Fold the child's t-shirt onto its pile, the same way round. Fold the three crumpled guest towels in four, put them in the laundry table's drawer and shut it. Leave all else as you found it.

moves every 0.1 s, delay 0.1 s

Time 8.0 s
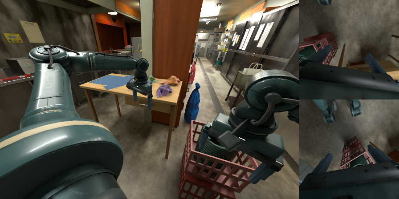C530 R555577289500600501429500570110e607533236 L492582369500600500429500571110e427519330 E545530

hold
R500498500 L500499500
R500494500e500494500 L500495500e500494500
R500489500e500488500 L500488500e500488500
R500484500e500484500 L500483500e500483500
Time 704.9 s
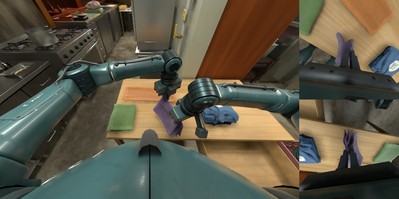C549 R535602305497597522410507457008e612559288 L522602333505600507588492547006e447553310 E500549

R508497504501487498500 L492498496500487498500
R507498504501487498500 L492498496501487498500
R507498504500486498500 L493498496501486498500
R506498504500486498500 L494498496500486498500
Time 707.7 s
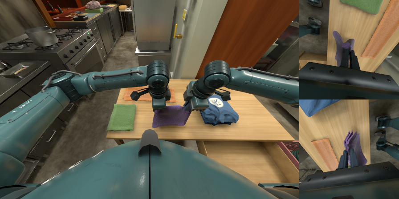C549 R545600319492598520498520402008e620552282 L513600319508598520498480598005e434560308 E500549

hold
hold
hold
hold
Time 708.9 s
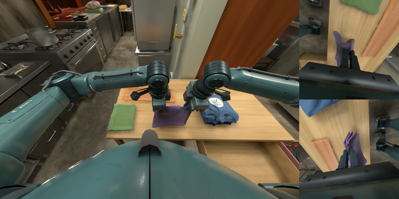C549 R545600319492598520499520402008e620552282 L513600319508598520498480598005e435560308 E500549

hold
hold
hold
hold
B495499500
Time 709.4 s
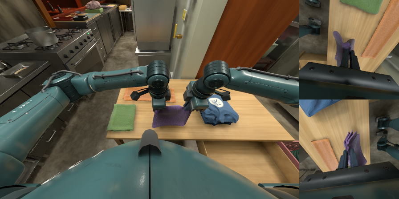C549 R545600319492598520499520402008e620552282 L513600319508598520498480598005e435560308 E500549

B485497500
B472493500
L500498498501499500500 B459490500
B449488500
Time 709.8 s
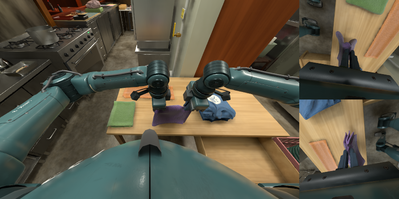C549 R545600319492598520499520402008e620552281 L513600319508598520497480598005e435560307 E500549

B444487500
B443487500
B446488499
B452489499
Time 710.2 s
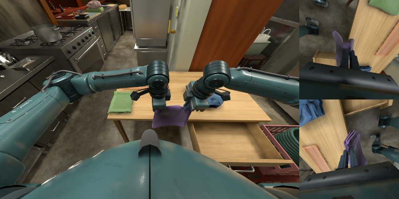C549 R545600319492598520499520402008e620552282 L513599319508597521497479598005e434560308 E500549

B462491500
L500501501 B474494500
R499500501500500500500 B488497500
B498498500
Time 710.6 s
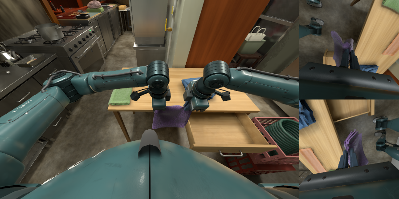C549 R545599319492598521498521402008e620553282 L513599319508597521497479598005e434560308 E500549

R500501502 B501497500
B501495500
B500492500
B499489500
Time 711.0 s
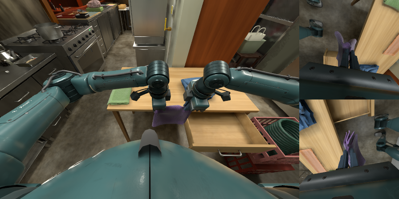C549 R545600319492598520498520402008e620552282 L513600319508597521497479598005e435560308 E500549

B499486500
B499483500
B500481500
B500479500
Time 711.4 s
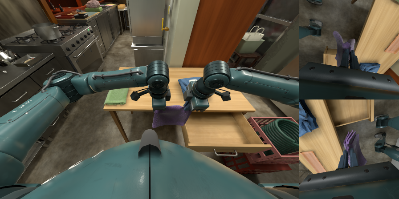C549 R545600319492598520498520402008e620552282 L513600319508597521497479598005e434560308 E500549

B500477500
B499475500
B499473500
B500471500
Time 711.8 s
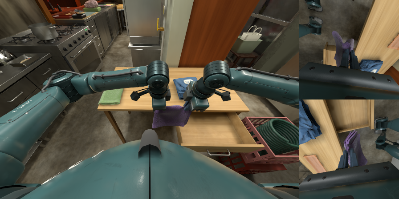C549 R545600319492598520498520402008e620552282 L513600319508597521497479598005e435560308 E500549

B500469500
B500468500
B500466500
B500465500
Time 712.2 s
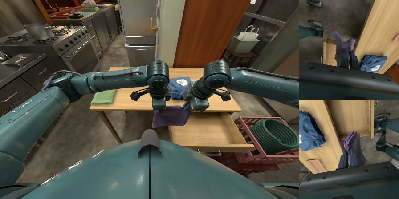C549 R545600319492598520498520402008e620552282 L513600319508597521497479598005e435560308 E500549

B499464500
B499463500
B499462500
B500461500
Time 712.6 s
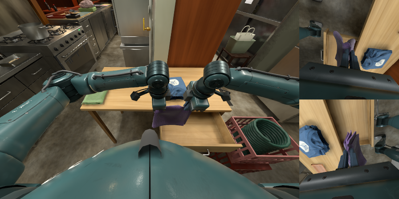C549 R545600319492598520498520402008e620552282 L513600319508597521497479598005e435560308 E500549

B500461500
B500461500
B499461500
B499461500
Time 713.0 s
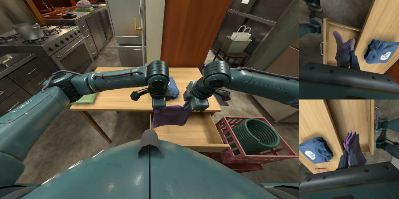C549 R545600319492598520498520402008e620552282 L513600319508597521497479598005e435560308 E500549

B500462500
B500463500
B500463500
B500464500
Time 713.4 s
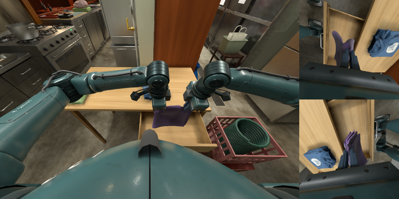C549 R545600319492598520498520402008e620552282 L513600319508597521497479598005e435560308 E500549

B499465500
B499466500
B500467500
B500469499
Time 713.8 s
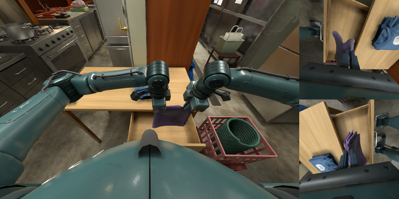C549 R545600319492598520498520402008e620552282 L513600319508597521497479598005e434560308 E500549

B500471499
B500473500
B500475501
B499477500
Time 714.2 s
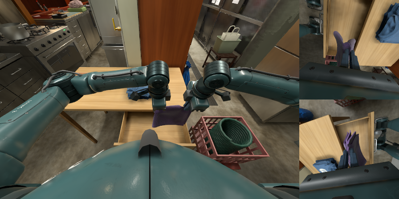C549 R545600319492598520498520402008e620552282 L513600319508597521497479598005e434560308 E500549

B499479500
B500481500
B500484500
B500486500
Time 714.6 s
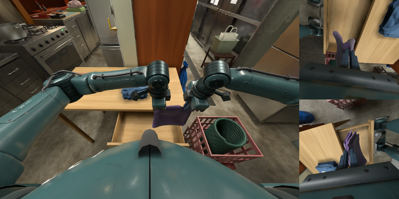C549 R545600319492598520498520402008e620552282 L513600319508597521497479598005e434560307 E500549

B500489500
B500492500
B500494500
hold
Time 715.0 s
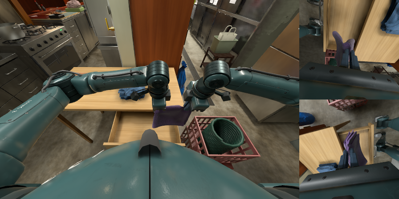C549 R545600319492598520498520402008e620552282 L513600319508597521497479598005e435560308 E500549

hold
hold
hold
hold
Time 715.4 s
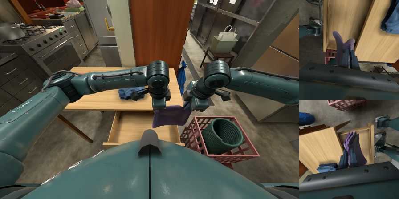C549 R545600319492598520498520402008e620552282 L513600319508597521497479598005e435560308 E500549

hold
hold
hold
hold
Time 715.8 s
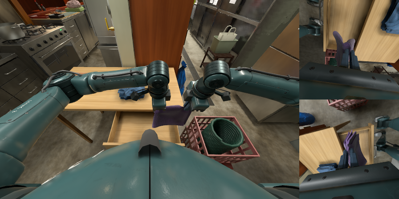C549 R545600319492598520498520402008e620552282 L513600319508597521497479598005e435560308 E500549

hold
hold
hold
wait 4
R497500494499500500500 L497500494499500500500
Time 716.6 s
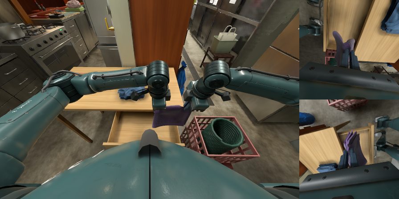C549 R545600319492598520498520402008e620552282 L513600319508597521497479598005e434560308 E500549

R493500487498499500500 L493500487498500500500
R491501484498499500500 L491501484497499500500
R491501483497499499500 L491501483497500500500
R491502482496500499500 L491502482497500501500
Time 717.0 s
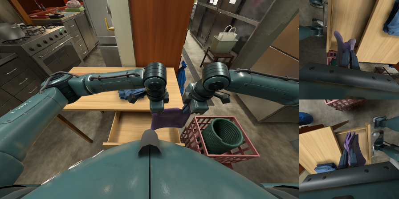C549 R542600313492598518499518402008e618553283 L510600313508598518497482598005e432561307 E500549

R491502481496500500500 L490503481496500501500
R491504481496499500500 L490504481496500500500
R491505480496499500500 L490504480496500500500
R491505479496499500500 L491505479495500501500
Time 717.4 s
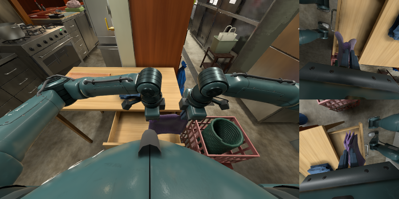C549 R538601305492599512500512401008e616555286 L506601305508599513498487599005e428564305 E500549

R492506479496499499500 L492506479495500501500e493498499
R493507479495500499500 L492507479495500500500e491492500
R494507479495500500500 L493508479495500500500e493498499
R496508479495499500500 L495508478495500501500
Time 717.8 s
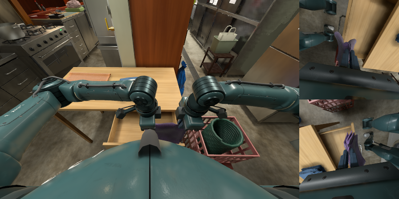C549 R535604296493600506500506400008e613557288 L502604296508600507498494600005e425563305 E500549

R497510478495499500500 L497509478494501501500
R498512478494500500500 L498511478494501500500
R499514477493500500500 L499514477493500500500
R500517476493499500500 L500518476493500500500
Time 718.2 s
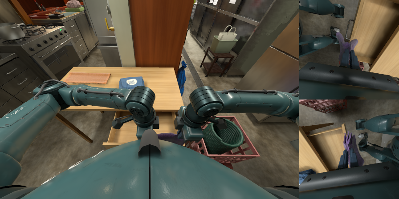C549 R534609286493600498501498400008e612561287 L501609286507600498499502600005e425568303 E500549

R501521477493499500500 L500521477493501500500
R501524483493500500500 L500524483493501500500
R500526491494500500500 L500526490493501500500
R500528500495499500500e499509496 L500528499494500500500
